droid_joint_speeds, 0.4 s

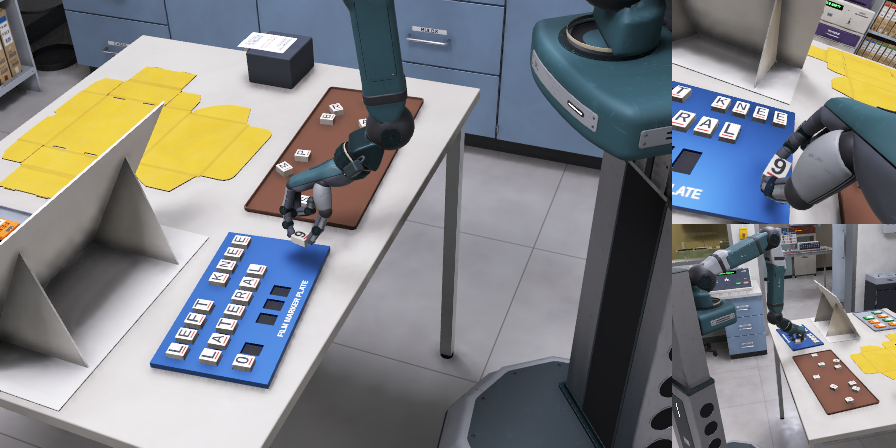R joints 14 63 123 -50 38, 517 -84 51, 29 30 -91, 72 -69 0, 12, tips 15 29 124, 15 67 125, 7 45 63. Torso joints 788. Base. Camera 689 1049 937, -16 -78 -61, -97 23 -5

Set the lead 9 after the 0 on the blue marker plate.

[-0.60, 0.05, -0.53, 0.48, 0.01, 1.00, 0.000, 0.000, 0.000, 0.000, 0.000, 0.000, 0.000, 0.000, 0.000, 0.000, 0.000, 0.000, 0.000]
